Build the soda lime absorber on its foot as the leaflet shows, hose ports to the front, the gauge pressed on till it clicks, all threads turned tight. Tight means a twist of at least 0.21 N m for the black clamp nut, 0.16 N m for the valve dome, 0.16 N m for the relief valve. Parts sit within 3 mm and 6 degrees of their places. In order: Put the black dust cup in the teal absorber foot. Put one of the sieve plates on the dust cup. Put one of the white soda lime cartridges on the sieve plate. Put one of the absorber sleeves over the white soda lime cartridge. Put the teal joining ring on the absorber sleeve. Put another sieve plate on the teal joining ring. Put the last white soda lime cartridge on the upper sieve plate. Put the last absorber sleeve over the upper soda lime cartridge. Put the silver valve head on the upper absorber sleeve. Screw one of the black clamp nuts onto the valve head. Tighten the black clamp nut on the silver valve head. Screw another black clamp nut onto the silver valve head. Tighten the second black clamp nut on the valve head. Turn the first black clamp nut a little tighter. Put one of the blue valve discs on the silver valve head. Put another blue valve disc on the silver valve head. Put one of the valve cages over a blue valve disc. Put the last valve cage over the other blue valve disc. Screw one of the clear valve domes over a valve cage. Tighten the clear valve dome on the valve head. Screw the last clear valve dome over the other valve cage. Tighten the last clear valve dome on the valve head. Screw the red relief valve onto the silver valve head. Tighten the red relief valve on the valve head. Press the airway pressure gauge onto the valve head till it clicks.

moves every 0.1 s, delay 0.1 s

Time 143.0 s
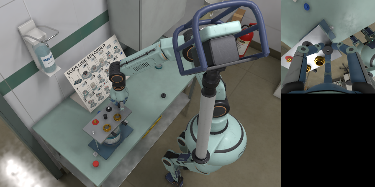C554 R474761427499600500597501475023t500481646i516510646m481510646e552662428

Rt500520490i475486484m526485484
R500500500
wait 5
R500500501500523500500t500517491i478487486m523487486
R501501501499545500500t500520490i475485483m526485483
R501501501499553500500t500523487i471483479m530482479
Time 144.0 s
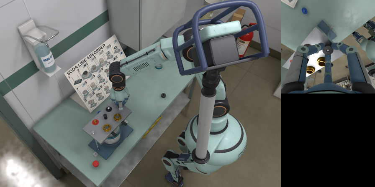C554 R474761427499600500583501445023t500481646i516509646m482510646e552662428

R500500501500555499500t500527484i467481474m533480474
R500500501500554499500t500529482i464479470m536478470
R501500501500555500500t500530480i463478467m538477467
R501500501500554500500t500530481m537477468
R501500501500554500500
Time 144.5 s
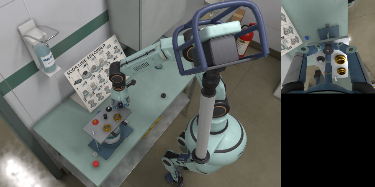C554 R474761426500600500496500400022t500482645i516509646m482511646e552662428

R500500501500555500500
R500500501500555500500
R500500501500554500500
R500500501500555500500
R501500501499554500500i461480467
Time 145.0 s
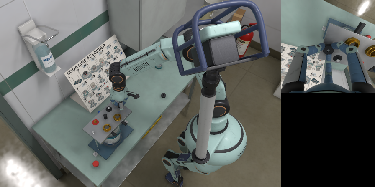C554 R474761426499600500412500452022t500482645i517508646m484512645e552662428

R501500501499554500500
R500500501500555500500
R500500501500554499500
R500500501500554500500m535475469
R500500501500555500500
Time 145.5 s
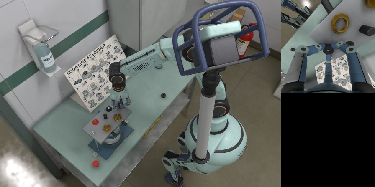C554 R474762426499600500413500550022t500482645i517509646m484511645e552662428

R501500501500555500500
R501500502500554500500
R501500502500554500500
R501500501499554500500
R501500501499554500500i460481466m534475469
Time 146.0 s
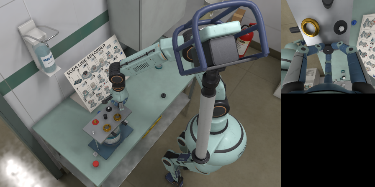C554 R474762426499600500499500600022t500482645i517509646m483511645e552662428

R501500502500554499500
R501500501500554499500
R501500501500555500500
R501500501500554500500
R501500501500551500500t500524487i469484478m529481479
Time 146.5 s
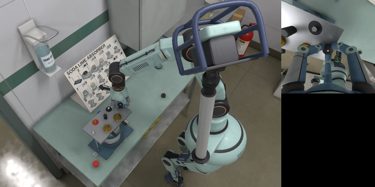C554 R474762427499600500585501553022t500481645i515510646m482509645e552662428

R501500501500532500500t500509497i489494495m511493495
R501500500500512500500t500499500i501500500m500501500
Rt500497500i503501500m498502500
R500501500500496500500t500496499i504503499m497502499
R500501500500476500500t500493500i508505500m494504500
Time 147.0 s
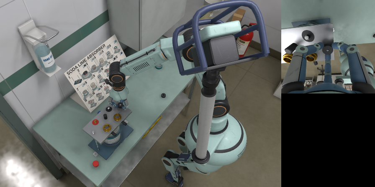C554 R474762427499600500596501529029t500477646i518511646m479511646e552662428

R500500500500456500500t500493500
R500500500500447500500t500496501m497502501
R500500500501446500500
R500500500501446500500
R500500500500446500500
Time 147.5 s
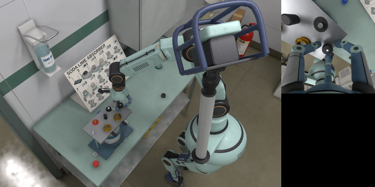C554 R474762427500600500533500594042t500471647i525515646m475514646e552662428

R500500500500445500500
R500499500500445500500
R500499500500446500500
R500500500500446500500
R500500500500446500500
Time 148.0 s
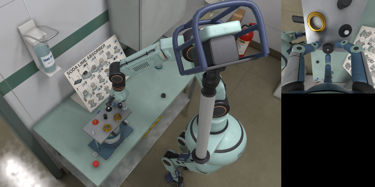C554 R474762427499600500436500577042t500471647i525515646m475514647e552662428

R500500500500445500500
R500500500500446500500
R500500500500445500500
R500500500500445500500
R500500500501445500500
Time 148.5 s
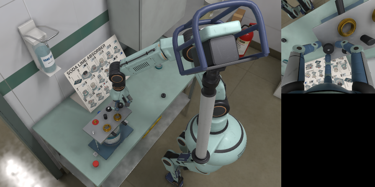C554 R474762427500600499401499483042t500471647i525515646m475514647e552662428

R500500500501446500500
R500500500500445500500
R500500500500446500500
R500500500500446500500
R500500500500445500500
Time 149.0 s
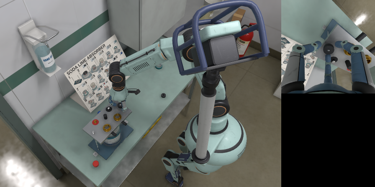C554 R474762427500600500463500407042t500471647i525515646m475514647e552662428

R500500500500445500500
R500500500501446501500
R500500500501446501500
R501499500500446500500
R501500500500446500500t500505500i496498500m504498500
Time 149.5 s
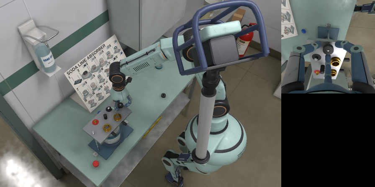C554 R474761427500600500562500421042t500471647i525515646m475514647e552662428

R500500500500446500500
R500500499500450500500t500505500i496498500m504498500
R500500500500469500500t500505500i496497500m504498500
Rt500505500i496497500m504498500
Rt500501500i496497500m504498500
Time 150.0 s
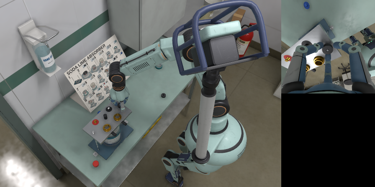C554 R474761427500600500598500479029t500478647i520511646m480511647e552662428

R500500500500500500500i496498500m501500500
Ri496498500
Rt500502499i499500500m502499499
Rt500515494i485491492m518490491
Rt500524487i473484481m529483481
R500500500500503500500t500525486i472483479m531482479
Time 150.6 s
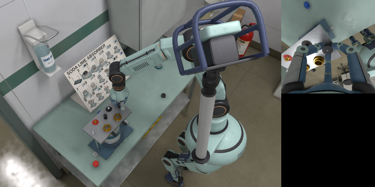C554 R474762427500600500598500479023t500480646i516509646m482511646e552662428

R501500500500523500500t500524487
R501499499500544500500
R501499500500552500500t500525486i470484478m530481478
R501499500500554500500t500528484i466483474m532479474
R501499500500554500500t500531481i463482470m535477470
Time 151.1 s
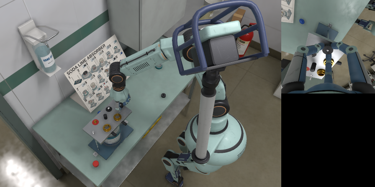C554 R474762426499600500557500418022t500480646i516508646m484511646e552662428

R501499500500554500500t500532479i462481467m536476467
R500499500500555499500
R500499499499555499500t500531480
R500499499499555500500
R500499500500555500500
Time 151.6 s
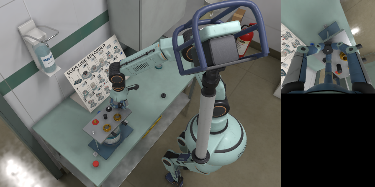C554 R474762426500600499458499409022t500481646i516509646m484511646e552662428

R500499500500555500500
R500499500500554500500
R500499500500554500500
R500499500500554500500
R500499500499555500500
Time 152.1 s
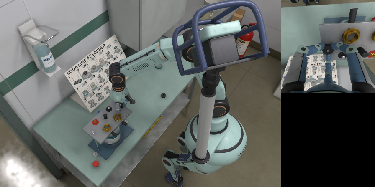C554 R474762426500600500401500489022t500481646i516509646m484511646e552662428

R500499500499555500500
R500499500500555500500i462481467m536475468
R500499501500555500500
R500499501499554500500
R500499501499554500500
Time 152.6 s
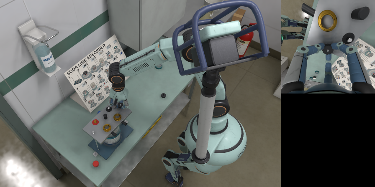C554 R474762426500600500440500580022t500481646i516509646m483511646e552662428

R500499501500555500500
R500499501500554500500
R501499501500555500500
R501499501500555500500
R501499501500555500500
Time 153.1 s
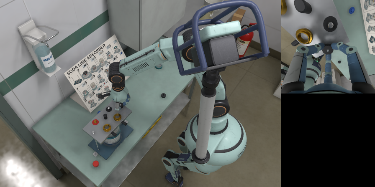C554 R474762426500600500539500592022t500481646i516509646m483511646e552662428

R501499501500555500500
R501499500500554500500
R501499500500550500500t500524486i469485477m529480478
R501499500500532500500t500509496i488494494m511492494
R501499500500512500500t500499500i501500500m499500500
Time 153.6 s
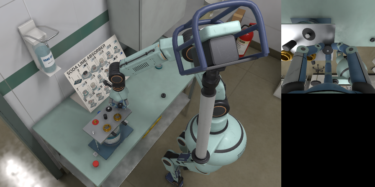C554 R474762427500600500596500528023t500480646i516509646m483511646e552662428

Rt500497500i502502500m498501500
R500500500500496500500t500496500i503503500m496502500
R500500500500476500500t500493500i507505500m493503500
R500500500500456500500
R500500500500447500500t500497500m496502500
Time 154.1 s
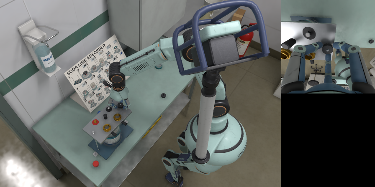C554 R474762427500600500582500558039t500472646i523513646m476514646e552662428

R500500500500446500500m499501500
R500500500500446500500
R500500500500445501500
R500500500500445501500
R500500500500446500500
